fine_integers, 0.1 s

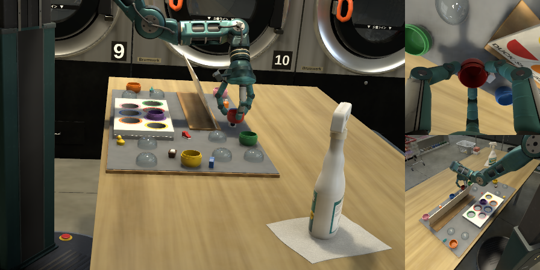R 540 220 75, 0 0 -100, -64 77 0, 48, tips 0 -31 152, 27 16 152, -29 17 152. Base. Camera 1205 -1396 560, -41 86 -31, 89 45 8
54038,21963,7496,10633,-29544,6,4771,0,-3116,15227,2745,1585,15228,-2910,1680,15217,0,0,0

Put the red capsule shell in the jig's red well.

53006,21727,10659,12898,-28615,15,3311,0,-2342,14978,1704,976,14889,-1839,1054,14869,4,0,6
